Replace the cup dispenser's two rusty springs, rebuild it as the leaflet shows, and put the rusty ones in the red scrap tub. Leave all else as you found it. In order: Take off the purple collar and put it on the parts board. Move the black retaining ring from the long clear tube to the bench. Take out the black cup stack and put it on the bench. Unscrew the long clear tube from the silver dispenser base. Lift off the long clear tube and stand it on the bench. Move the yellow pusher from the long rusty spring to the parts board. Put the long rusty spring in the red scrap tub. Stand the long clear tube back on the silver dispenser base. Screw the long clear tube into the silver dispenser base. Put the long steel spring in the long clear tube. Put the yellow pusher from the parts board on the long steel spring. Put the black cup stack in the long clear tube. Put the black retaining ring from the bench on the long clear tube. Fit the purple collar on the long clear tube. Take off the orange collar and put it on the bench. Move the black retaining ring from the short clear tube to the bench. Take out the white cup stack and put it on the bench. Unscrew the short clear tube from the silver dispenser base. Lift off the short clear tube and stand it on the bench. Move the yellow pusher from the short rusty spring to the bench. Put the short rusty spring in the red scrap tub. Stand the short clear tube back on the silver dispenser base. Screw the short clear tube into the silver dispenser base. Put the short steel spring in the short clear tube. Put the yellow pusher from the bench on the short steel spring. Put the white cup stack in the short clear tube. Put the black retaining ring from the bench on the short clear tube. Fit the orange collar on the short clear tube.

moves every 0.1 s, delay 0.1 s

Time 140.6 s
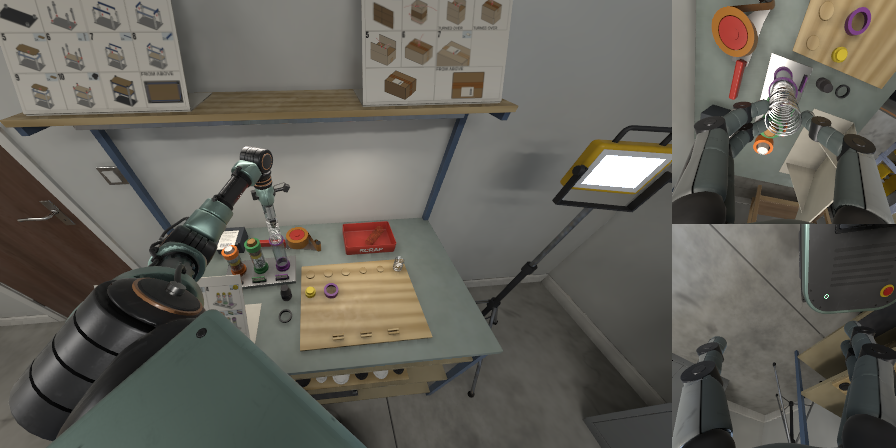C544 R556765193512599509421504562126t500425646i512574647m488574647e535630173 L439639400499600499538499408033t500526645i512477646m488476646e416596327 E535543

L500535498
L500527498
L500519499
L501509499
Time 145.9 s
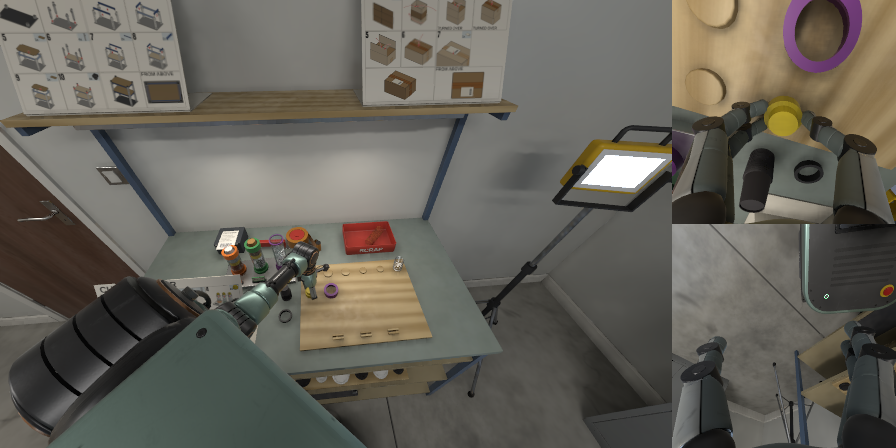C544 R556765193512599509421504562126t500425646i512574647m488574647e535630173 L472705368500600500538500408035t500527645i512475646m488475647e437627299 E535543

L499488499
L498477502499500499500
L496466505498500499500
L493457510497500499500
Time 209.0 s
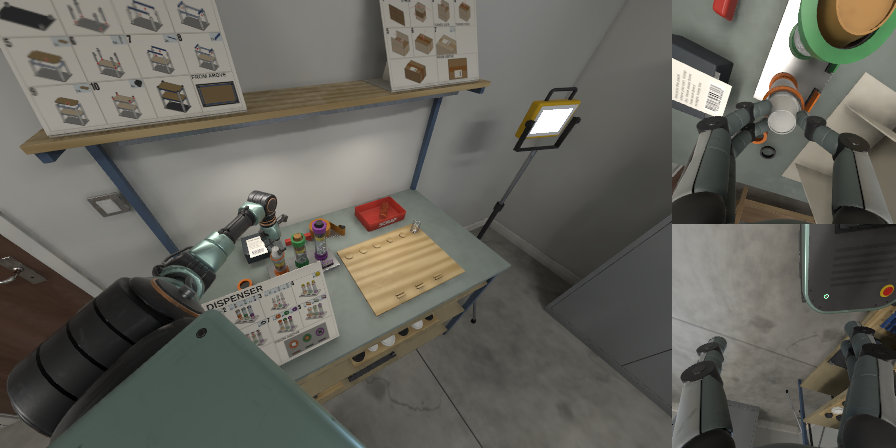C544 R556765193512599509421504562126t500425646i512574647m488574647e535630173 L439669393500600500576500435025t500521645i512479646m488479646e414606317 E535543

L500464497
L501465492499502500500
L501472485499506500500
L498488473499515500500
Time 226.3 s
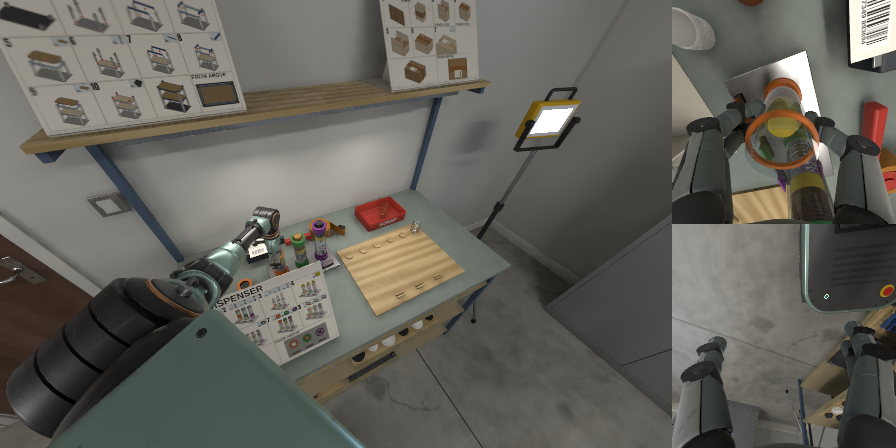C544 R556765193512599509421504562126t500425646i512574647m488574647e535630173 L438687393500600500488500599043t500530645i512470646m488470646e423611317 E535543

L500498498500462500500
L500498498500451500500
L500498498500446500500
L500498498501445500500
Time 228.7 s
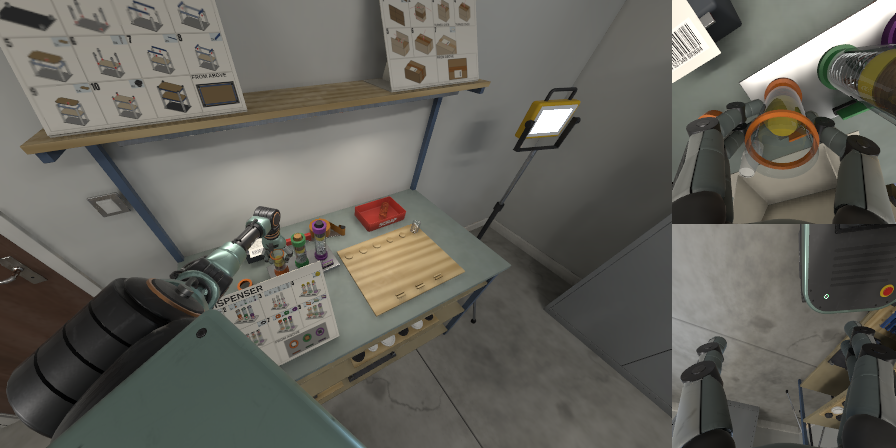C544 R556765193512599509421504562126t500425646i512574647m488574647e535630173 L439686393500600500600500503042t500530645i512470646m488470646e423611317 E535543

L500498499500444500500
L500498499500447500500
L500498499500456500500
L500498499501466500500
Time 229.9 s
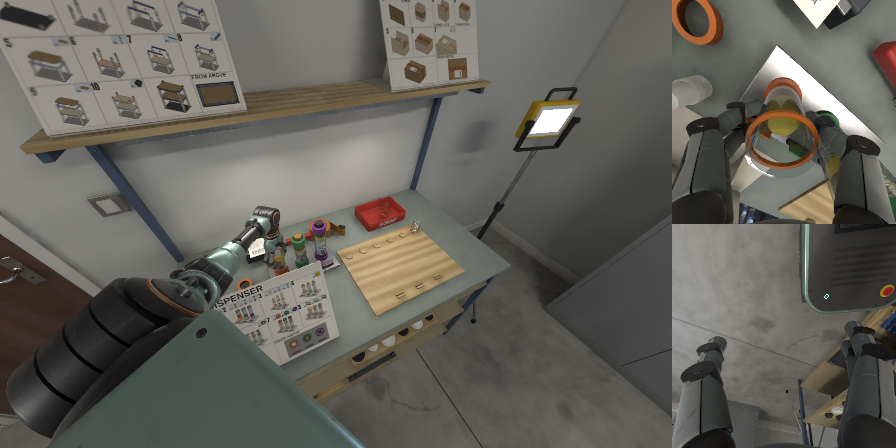C544 R556765193512599509421504562126t500425646i512574647m488574647e535630173 L438686393500600500546500589043t500530645i512470646m488470646e423611317 E535543

L500498499500505500500t500502500i500498500m500498500
L500498499500507500500t500503500i500497500m500497500
L500498499501510500500
L501499498501517500500
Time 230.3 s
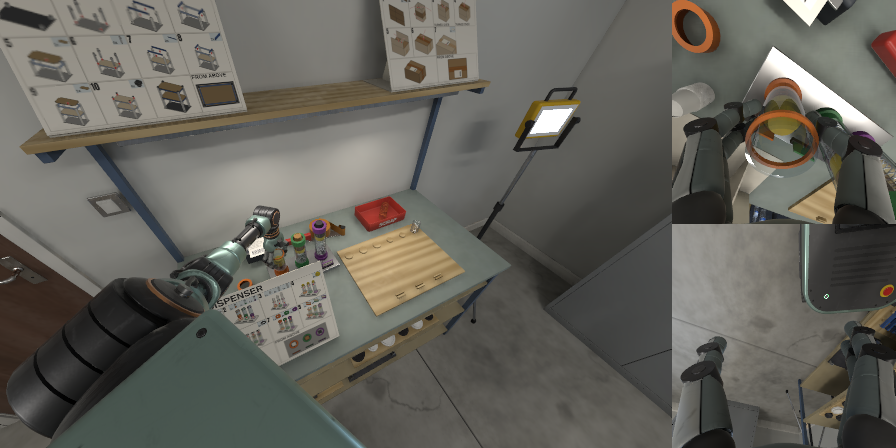C544 R556765193512599509421504562126t500425646i512574647m488574647e535630173 L438686394500600500554500584049t500533645i512467646m488467646e423611317 E535543

L501499498500525500500
L501499498500538500500t500501500
L501499498500549500500
L500499498500553501500t500501500i500499500
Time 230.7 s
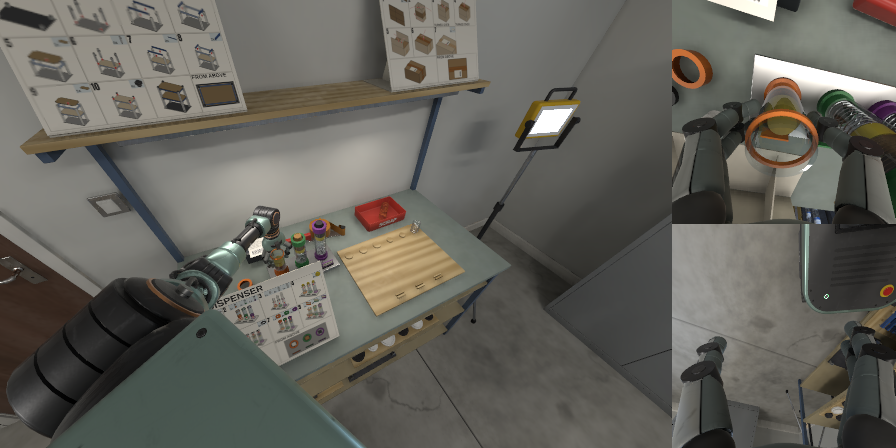C544 R556765193512599509421504562126t500425646i512574647m488574647e535630173 L439686393500600500585500552051t500534645i512467646m488466646e422611317 E535543

L500499498500555501500t500501500
L501499498500555500500
L501499498500555500500m500499500
L500499499500556500500
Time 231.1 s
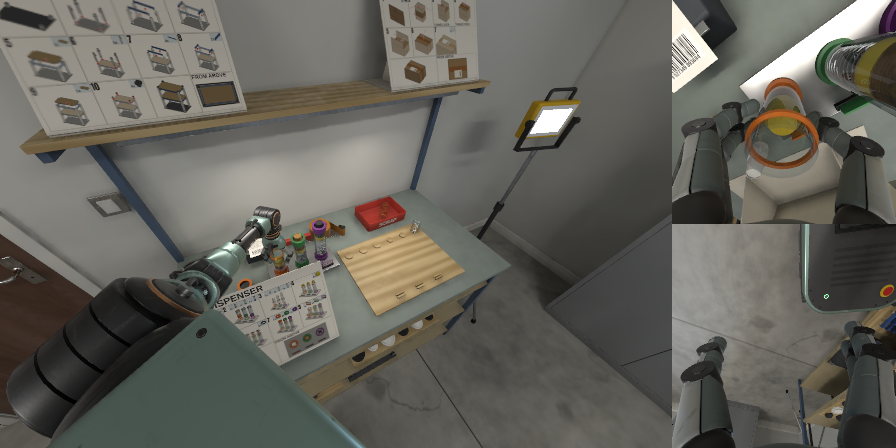C544 R556765193512599509421504562126t500425646i512574647m488574647e535630173 L439686393500600500597500475052t500535645i512466646m488466646e422611317 E535543

L500499498500555500500
L500499498500554500500
L499499498500555500500
L499498499500555500500
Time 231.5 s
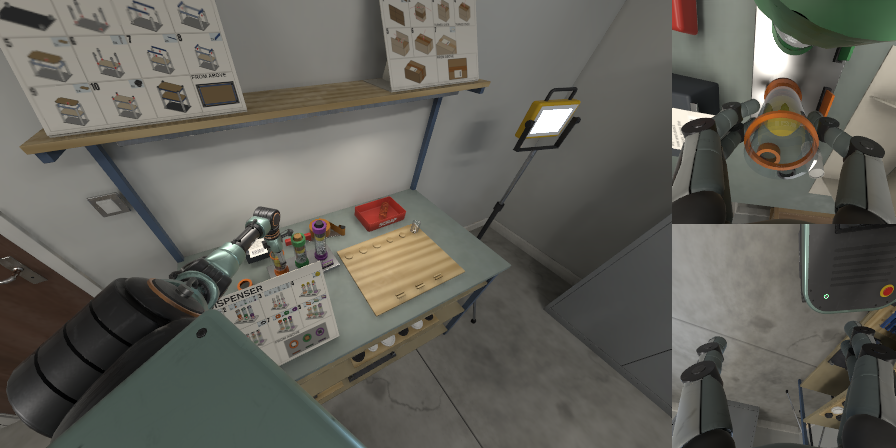C544 R556765193512599509421504562126t500425646i512574647m488574647e535630173 L439686393500600500548500412052t500535645i512466646m488466646e422611317 E535543

L500499499500554500500
L500499499500555500500
L500499498500554500500
L500498499500554501500
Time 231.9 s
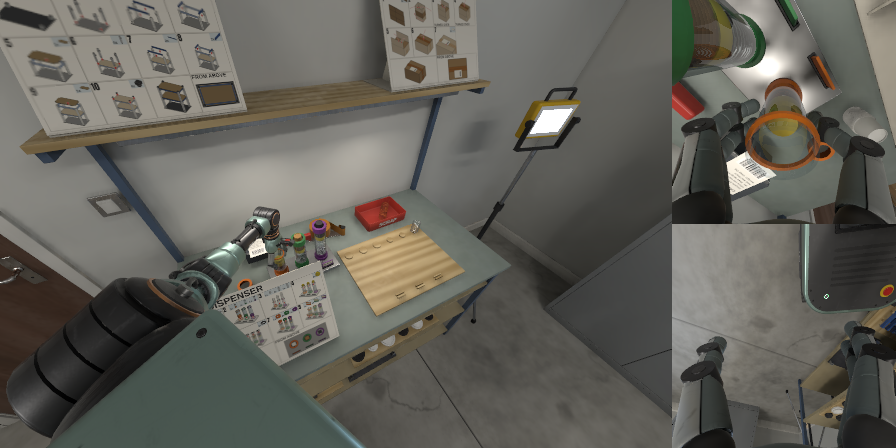C544 R556765193512599509421504562126t500425646i512574647m488574647e535630173 L438686393500600500470500404052t500535645i512466646m488466646e422611317 E535543

L500499499500555501500
L500499499500555500500
L499499499500554500500
L499499499500556500500
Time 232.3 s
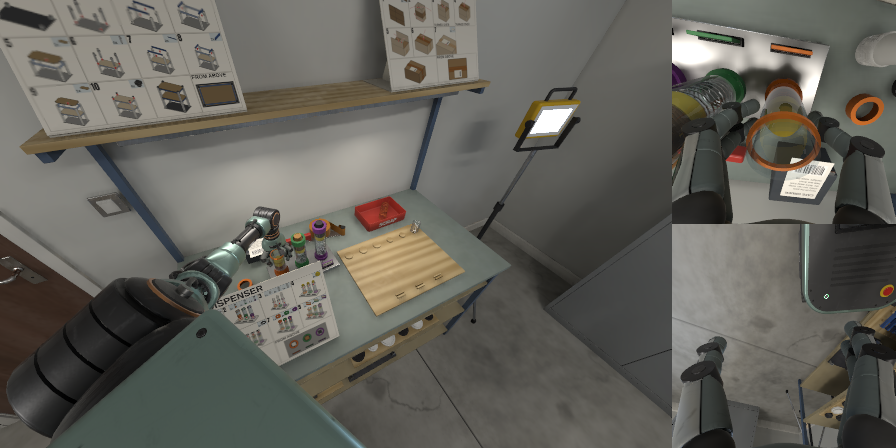C544 R556765193512599509421504562126t500425646i512574647m488574647e535630173 L438686393500600500411500455052t500535645i512466646m488466646e422611317 E535543

L500499499500554500500
L500499499500555500500
L500499500500555500500
L501499500500556500500
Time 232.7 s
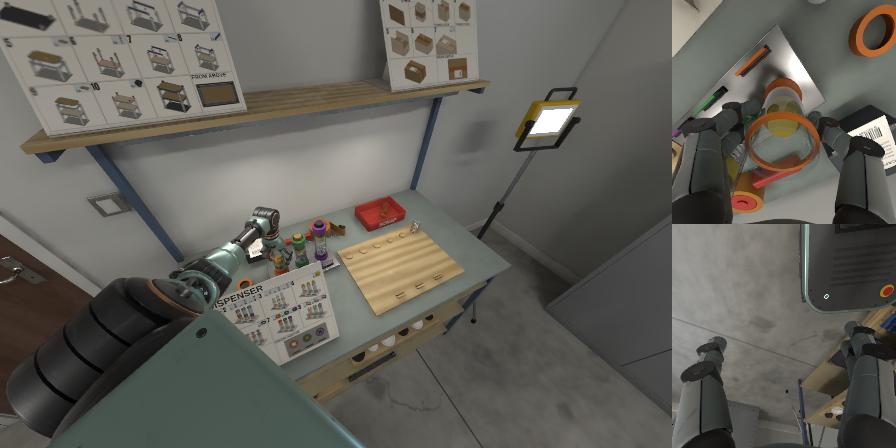C544 R556765193512599509421504562126t500425646i512574647m488574647e535630173 L438687393500600500405500533052t500535645i512466646m488466646e422611317 E535543

L501498499500556500500
L500499499500555500500
L500499499501554500500
L501499499501544500500
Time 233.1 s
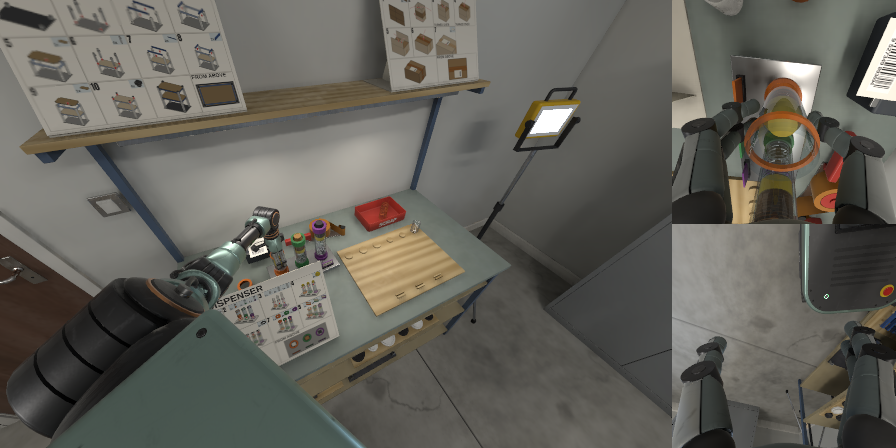C544 R556765193512599509421504562126t500425646i512574647m488574647e535630173 L438687393500600500458500591052t500535645i512466646m488466646e423611317 E535543

L500498499500534501500
L501498499500521501500
L501499499500513500500
hold
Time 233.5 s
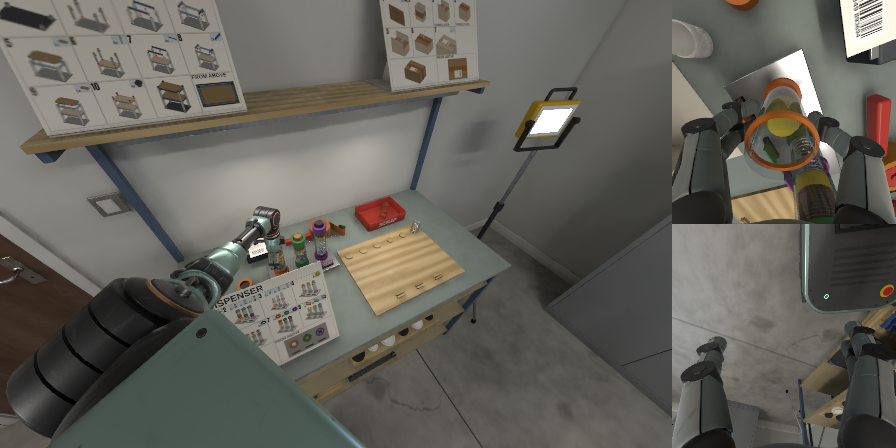C544 R556765193512599509421504562126t500425646i512574647m488574647e535630173 L438687393500600500501500600052t500535645i512466646m488466646e423611317 E535543

hold
hold
L500498499500498500500t500492500i500508500m500508500
L500498498500496500500t500489500i500511500m500512500
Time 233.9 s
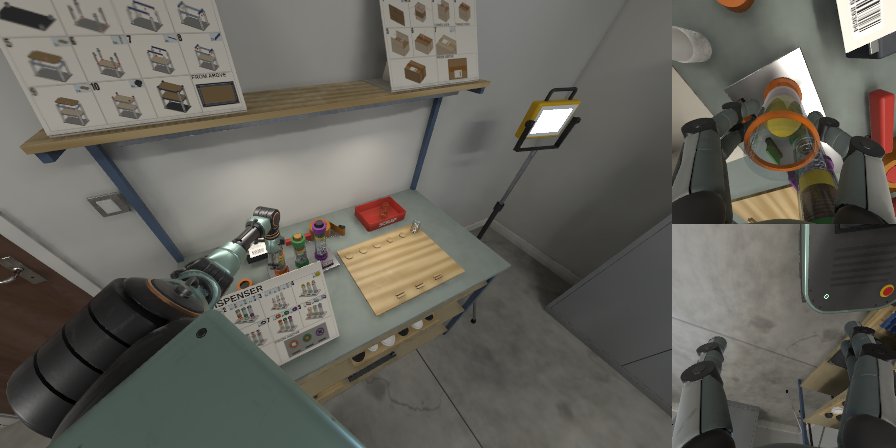C544 R556765193512599509421504562126t500425646i512574647m488574647e535630173 L438687394500600500504500600052t500535645i512466646m488466646e423611317 E535543

L500499498500496500500t500498500i500501500m500501500
L500499499501495500500t500492498i500505499m500505499
L500499499500493500500t500483495i500512497m500512497
L500499499500490500500t500477492i500517495m500517495
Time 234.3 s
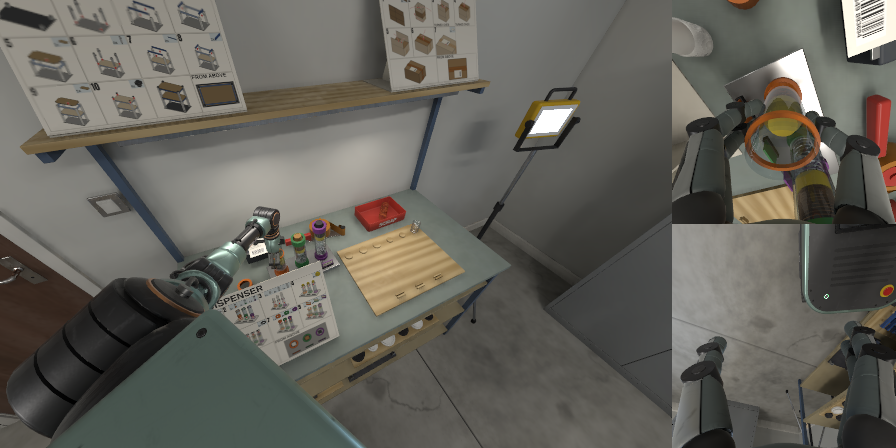C544 R556765193512599509421504562126t500425646i512574647m488574647e535630173 L438687394500600500497500600044t500531645i512470646m488470647e423611317 E535543

L500499499500483500500
L500498498500474500500t500476492i500519495m500519495
L500498498500461500500
L500498498500451500500
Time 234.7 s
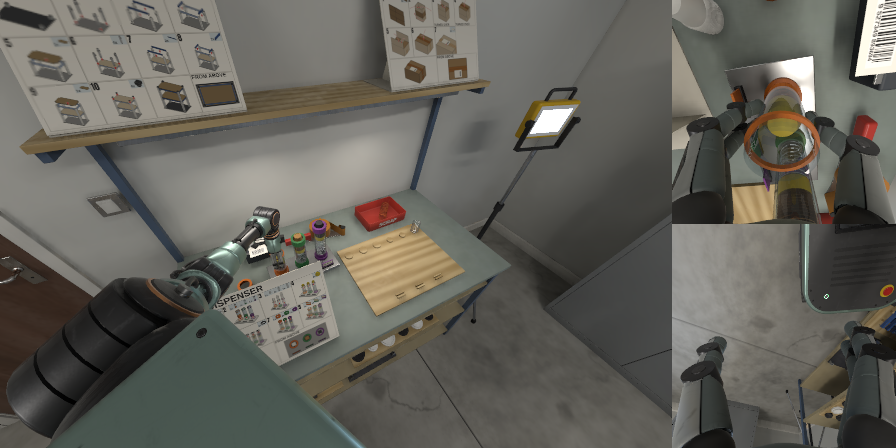C544 R556765193512599509421504562126t500425646i512574647m488574647e535630173 L438687393500600500467500594042t500529645i512471646m488470646e423611317 E535543

L500498498501446500500
L500498498501445500500
L500498498500446500500
L501498498500445500500
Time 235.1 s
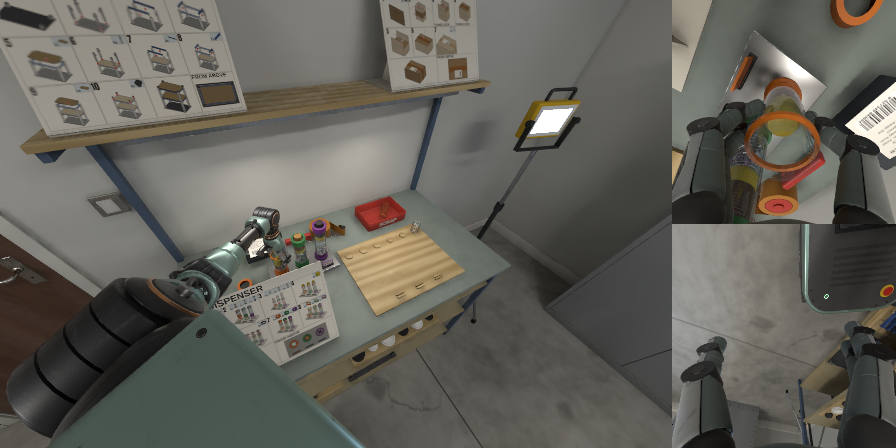C544 R556765193512599509421504562126t500425646i512574647m488574647e535630173 L438687393500600500410500543042t500529645i512471646m488470646e422611317 E535543

L501498498500445500500
L501498498500445500500
L501498498500444500500
L501498498501444500500
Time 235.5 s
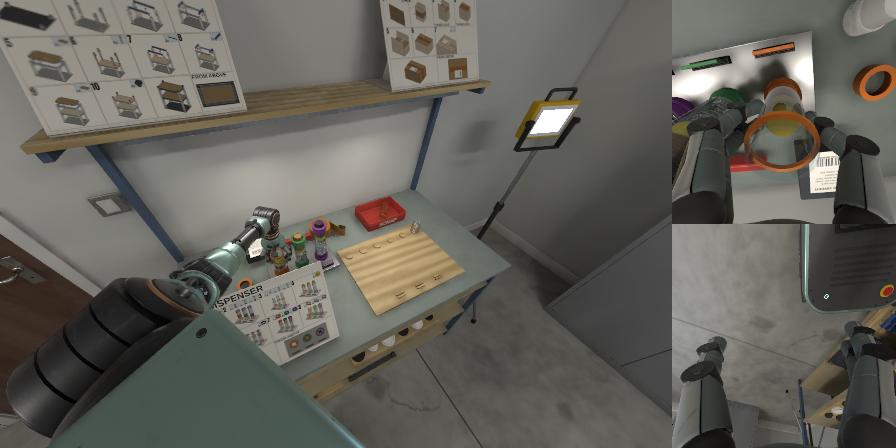C544 R556765193512599509421504562126t500425646i512574647m488574647e535630173 L438687393500600500406500465042t500529645i512471646m488471646e422611317 E535543

L501498498501446500500
L502498499500445500500
L502498499500445500500
L502498499500446500500
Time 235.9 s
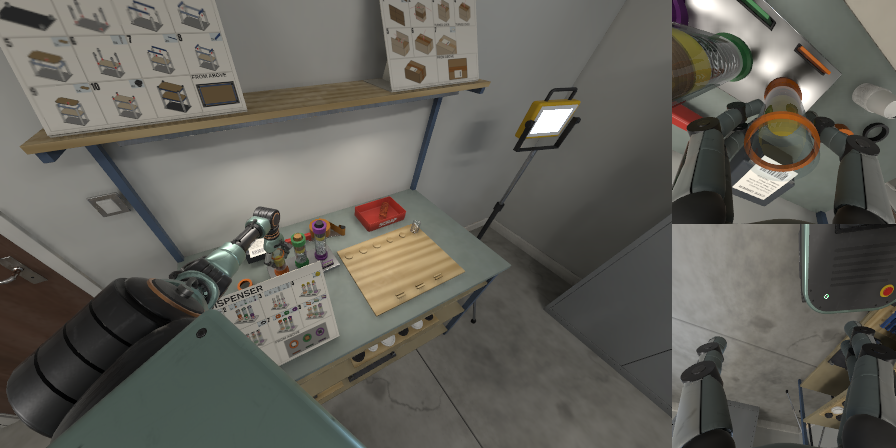C544 R556765193512599509421504562126t500425646i512574647m488574647e535630173 L438686393500600500461500408042t500529645i512471646m488471646e422611317 E535543

L501498499501446500500
L501498499501445500500
L501498500500445499500
L501498500500444499500
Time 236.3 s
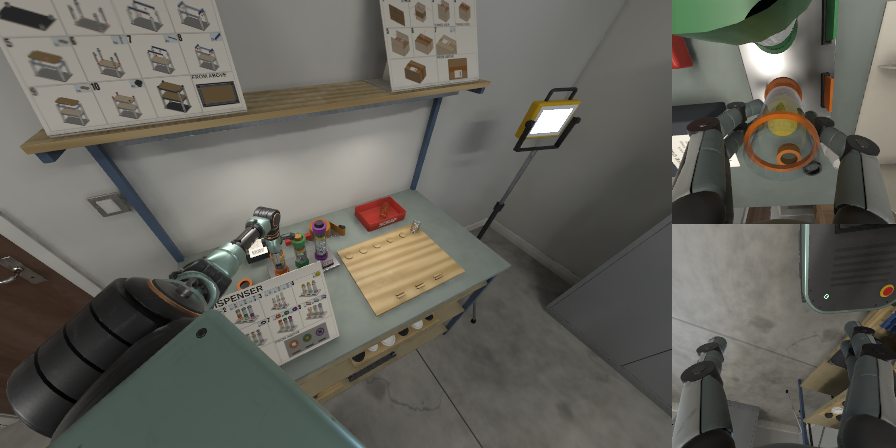C544 R556765193512599509421504562126t500425646i512574647m488574647e535630173 L439686393500600500539500408042t500529645i512471646m488471646e422611317 E535543

L501498500500445500500
L501498500500445500500
L501498500501446500500
L500498500501445500500
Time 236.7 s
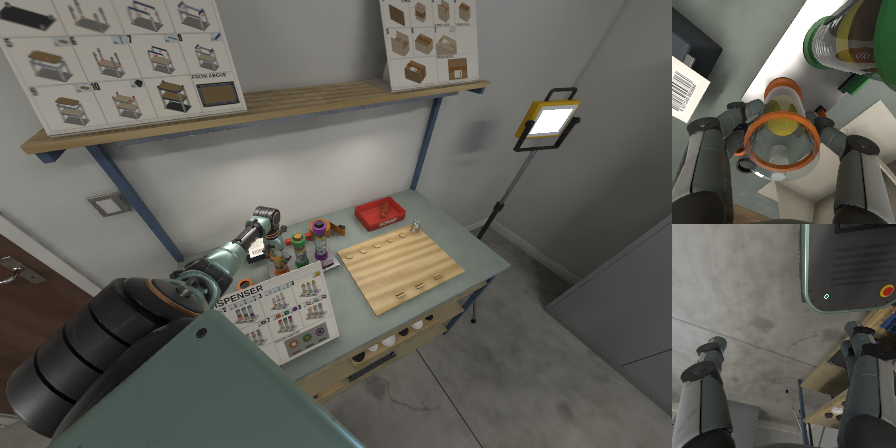C544 R556765193512599509421504562126t500425646i512574647m488574647e535630173 L439686393500600500593500464042t500529645i512471646m488470646e423611317 E535543

L500498500500445500500
L500498500500444500500
L500498500500445500500
L500498499500448500500
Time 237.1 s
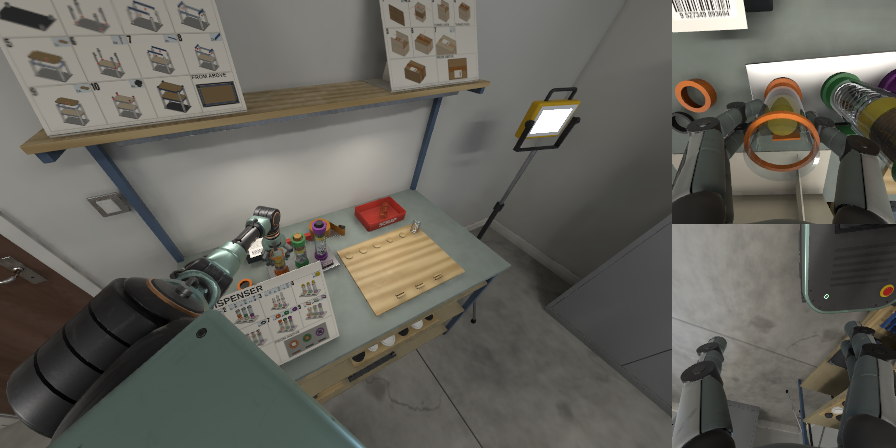C544 R556765193512599509421504562126t500425646i512574647m488574647e535630173 L439686393500600500590500543042t500529645i512471646m488470646e423611317 E535543

L500498499500456500500
L500498499500466500500
L500498499501478500500
L500498499501487500500
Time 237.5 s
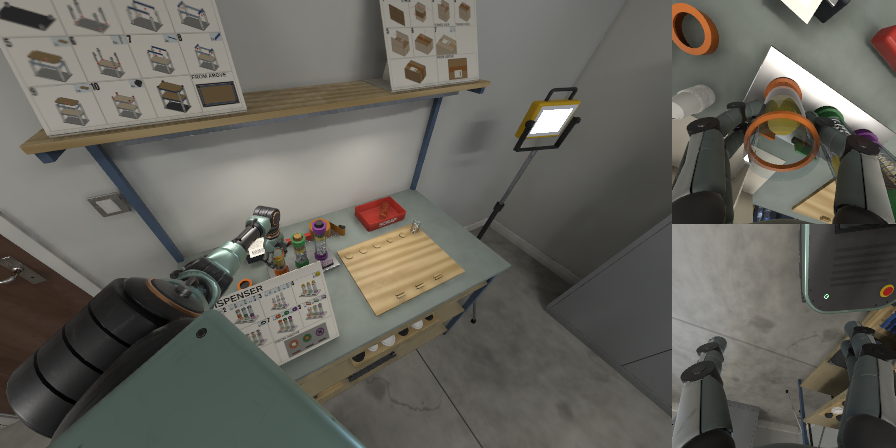C544 R556765193512599509421504562126t500425646i512574647m488574647e535630173 L439686393500600500552500585042t500529645i512471646m488470646e423611317 E535543

L500498499500494500500
hold
hold
L500498499501502500500t500482495i500514497m500514497
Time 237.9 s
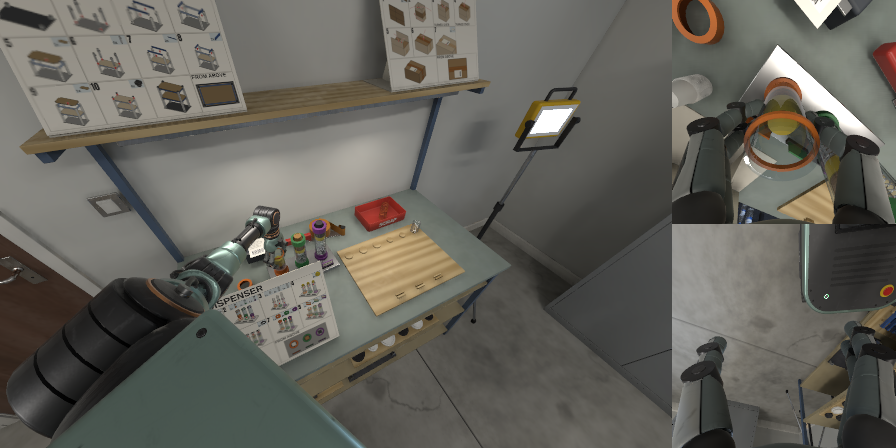C544 R556765193512599509421504562126t500425646i512574647m488574647e535630173 L438686393500600500545500589042t500529645i512470646m488470646e423611317 E535543

L500498499501504500500t500494499i500505499m500505499
L500498499500505500500t500501500i500499500m500499500
L500499499500505500500t500502500i500498500m500498500
L500499499500506500500t500503500i500497500m500497500
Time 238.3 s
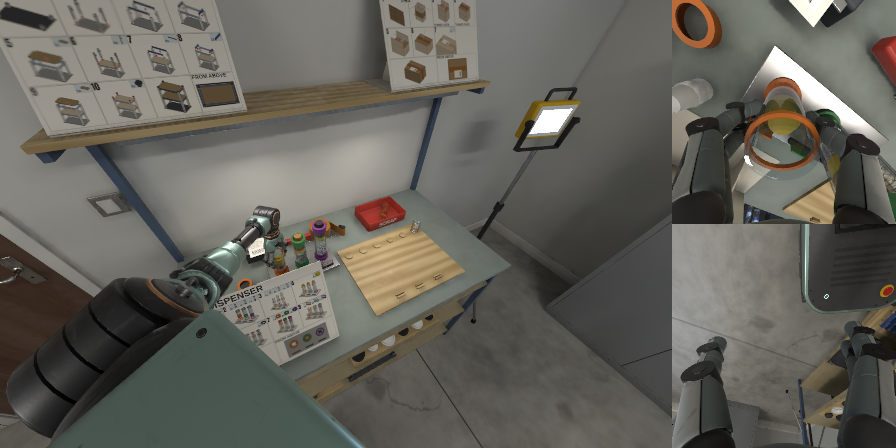C544 R556765193512599509421504562126t500425646i512574647m488574647e535630173 L438686394500600500549500587045t500531645i512469646m488469646e422611317 E535543

L500499499500510500500
L500499499500517500500i500498500m500498500
L501499498500526500500i500499500
L501499498500540500500t500501500
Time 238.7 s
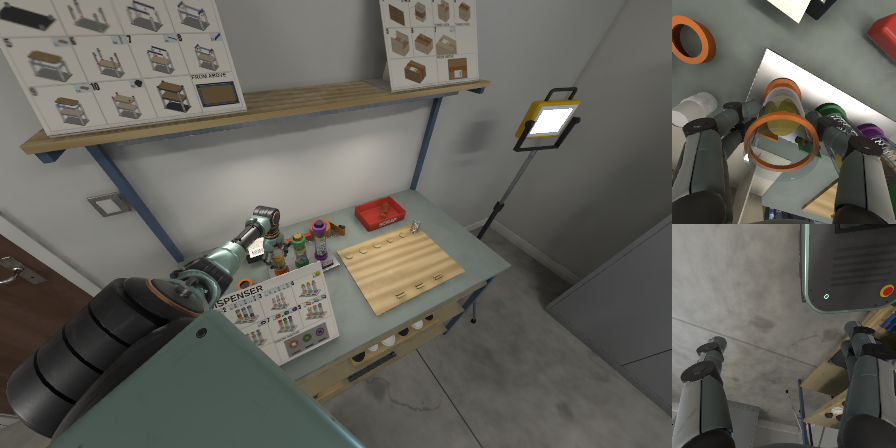C544 R556765193512599509421504562126t500425646i512574647m488574647e535630173 L438686394500600500566500576050t500533645i512466646m488466646e423611317 E535543

L501499498500552500500t500502500
L501499498500557500500
L501499498500559500500i500499500
L500499498500559500500
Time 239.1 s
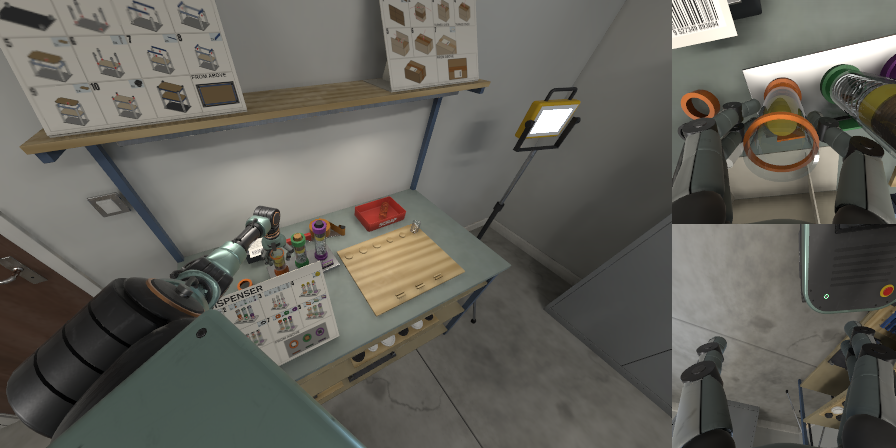C544 R556765193512599509421504562126t500425646i512574647m488574647e535630173 L439686393500600500599500510052t500535645i512466646m488466646e423611317 E535543

L500499498500559500500
L500499498501559500500
L500499498501558500500
L499499498500558500500
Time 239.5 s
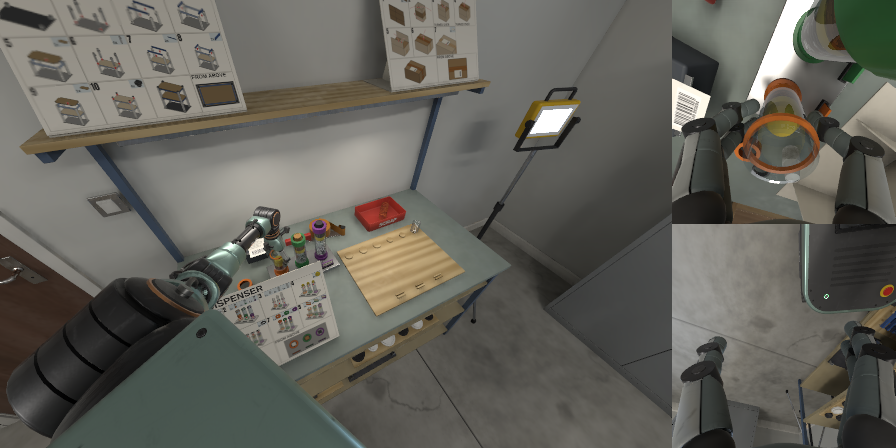C544 R556765193512599509421504562126t500425646i512574647m488574647e535630173 L439686393500600500572500431052t500535645i512466646m488466646e422611317 E535543

L500499499500559501500
L500499499500559501500
L500499499500559500500
L499498499500558500500
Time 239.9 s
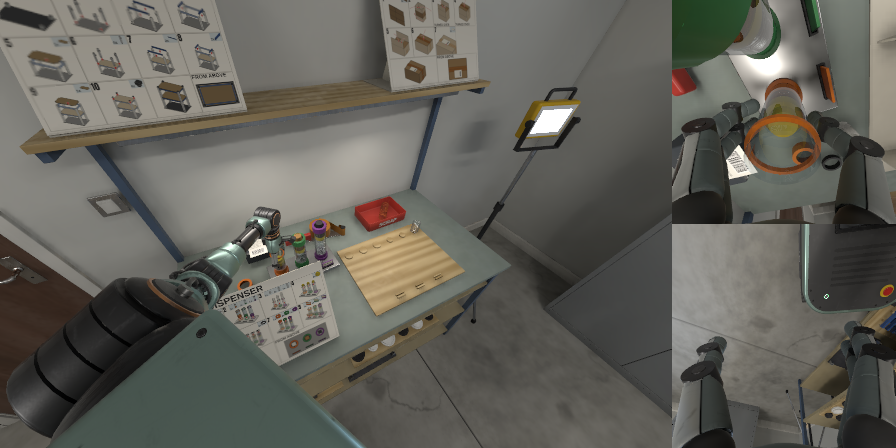C544 R556765193512599509421504562126t500425646i512574647m488574647e535630173 L439687393500600500495500400052t500535645i512466646m488466646e422611317 E535543

L499499499500560500500
L500499498500560500500
L500499499500557500500
L500499499500546501500
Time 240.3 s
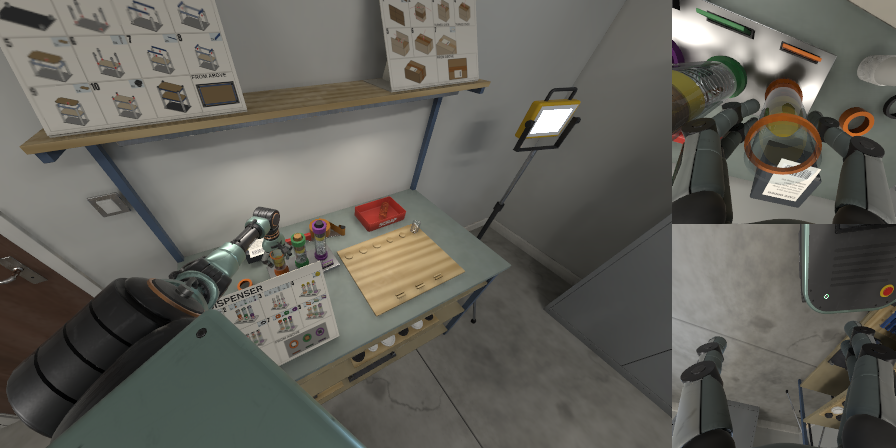C544 R556765193512599509421504562126t500425646i512574647m488574647e535630173 L438687393500600500421500439052t500535645i512466646m488466646e422611317 E535543

L500499499500534500500
L500499499500521500500
L500498499500513500500
L501498499500507500500
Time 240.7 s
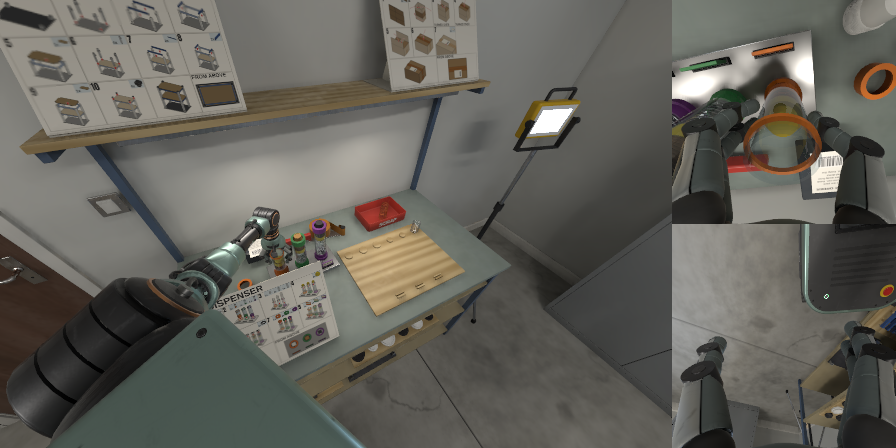C544 R556765193512599509421504562126t500425646i512574647m488574647e535630173 L438687393500600500402500479052t500535645i512466646m488466646e422611317 E535543

hold
hold
L500499499500497500500t500496500i500504500m500504500
L500499499500496500500t500489500i500512500m500511500
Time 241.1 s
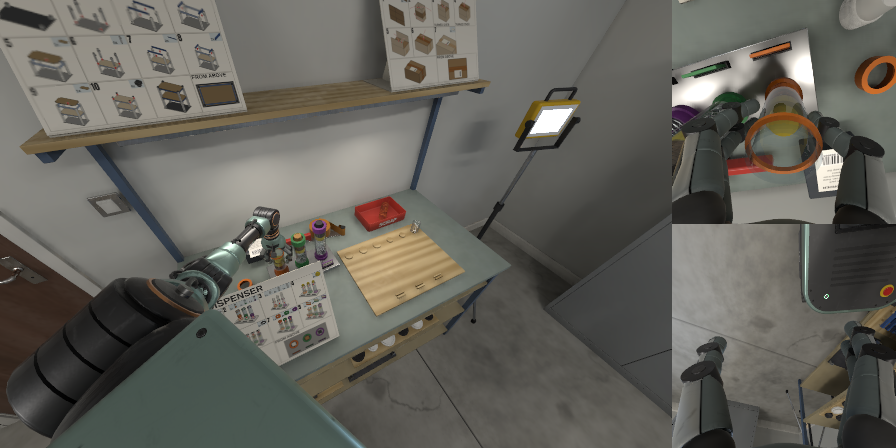C544 R556765193512599509421504562126t500425646i512574647m488574647e535630173 L438687393500600500402500483052t500535645i512466646m488466646e422611317 E535543

L500499498500495500500t500498500i500501500m500501500
L500498498500495500500t500492498i500505499m500506499
L500498498500493500500t500482495i500511497m500512497
L500498499501490500500t500477492i500517495m500518495
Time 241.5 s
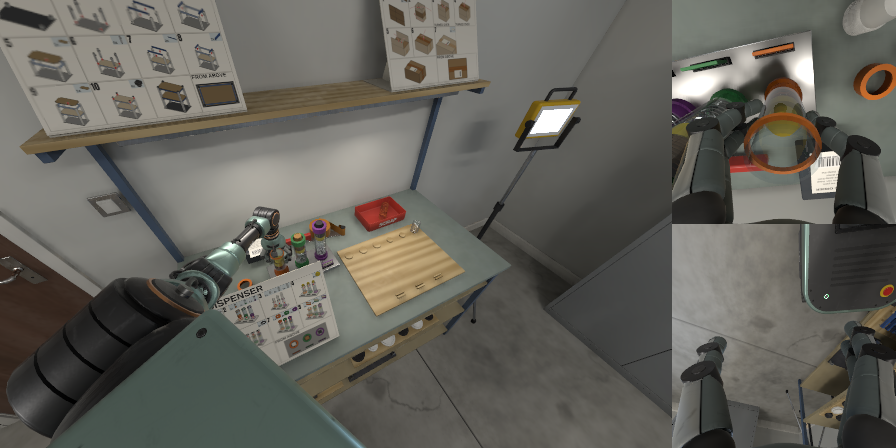C544 R556765193512599509421504562126t500425646i512574647m488574647e535630173 L438687393500600500403500475044t500531645i512470646m488470647e422611317 E535543

L501498499501483500500i500516496
L501497499500475500500t500476492i500519495m500520494
L501497499500464500500m500520495
L501497499500455500500
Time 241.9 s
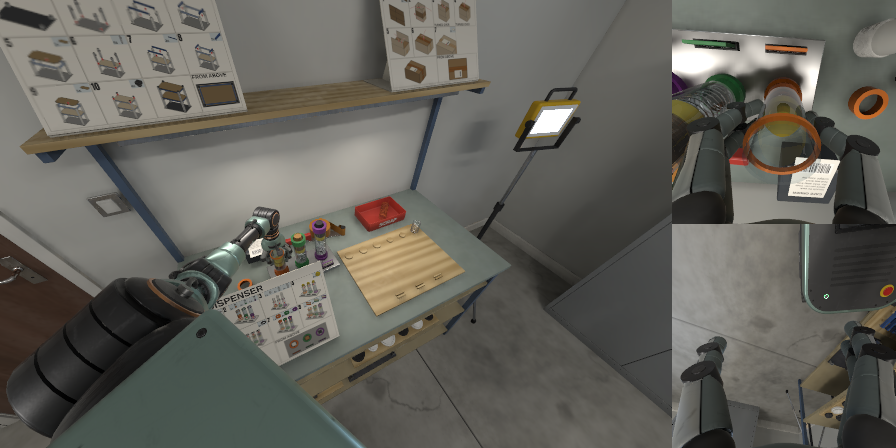C544 R556765193512599509421504562126t500425646i512574647m488574647e535630173 L438687393500600500414500448042t500530645i512471646m488470646e422611317 E535543

L501496499500450500500
L501496499500451500500
L501496499501451500500
L501495499501450500500
